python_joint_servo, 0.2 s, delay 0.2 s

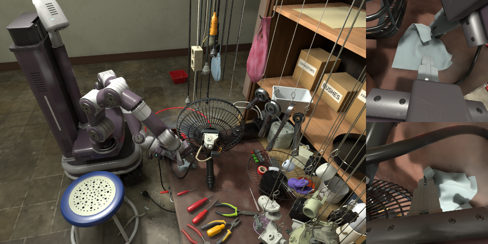R joints 33 2 46 88 49 25 -172, 480 -381 45, 54 3 -84, -83 -12 -54, 2. L joints -67 44 24 76 59 -40 -34, 420 -332 19, 79 -45 -41, -49 -87 0, 0. Torso joints 79. Camera 280 -1108 915, 16 75 -64, 98 -20 0
right.servo_j([0.584, 0.026, 0.803, 1.537, 0.861, 0.439, -3.010])
right.gripper.move(0.002)
left.servo_j([-1.162, 0.759, 0.411, 1.328, 1.030, -0.699, -0.601])
left.gripper.move(0.000)
torso.move(0.079)

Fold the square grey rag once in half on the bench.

right.servo_j([0.584, 0.026, 0.804, 1.536, 0.862, 0.439, -3.011])
right.gripper.move(0.000)
left.servo_j([-1.161, 0.765, 0.410, 1.326, 1.032, -0.692, -0.603])
